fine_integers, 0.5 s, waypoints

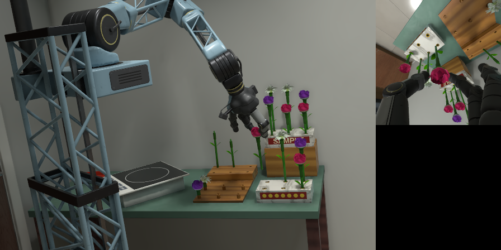R 531 -207 255, 46 0 -89, 23 97 11, 40, tips 0 -33 176, 30 100 173, 0 30 178, -30 101 174. Camera -715 -1321 666, 63 75 -21, 74 -66 -13
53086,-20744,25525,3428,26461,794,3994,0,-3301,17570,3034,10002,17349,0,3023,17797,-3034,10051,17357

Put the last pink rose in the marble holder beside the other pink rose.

54192,-28789,21918,3377,26434,793,2562,0,-2932,17500,3034,10009,17343,0,2378,17645,-3034,10119,17302
